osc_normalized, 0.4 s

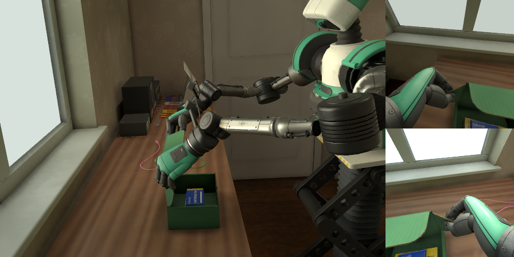R 558 -149 941, 20 55 -81, 88 -47 -11, 0, tips 15 37 124, 23 49 125, 5 50 125, -13 51 122, -28 49 109. L 567 136 943, 17 -56 -81, -90 -42 10, 0, tips 15 -37 124, 20 -49 125, 3 -50 125, -12 -50 122, -27 -49 110. Base. Camera 495 1090 1371, 0 -96 -30, -100 2 -5

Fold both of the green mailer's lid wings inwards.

[-0.076, 0.069, -0.003, 0.127, 0.113, -0.575, 1.00, 0.000, 0.000, 0.000, 0.000, 0.000, 0.000, 0.000, 0.000, 0.000, 0.000, 0.000, 0.000, 0.000, 0.000, 0.000, -0.076, -0.066, 0.001, -0.117, 0.117, 0.574, 1.00, 0.000, 0.000, 0.000, 0.000, 0.000, 0.000, 0.000, 0.000, 0.000, 0.000, -0.006, -0.002, 0.000, 0.000, 0.000, 0.000, 0.000, 0.000]
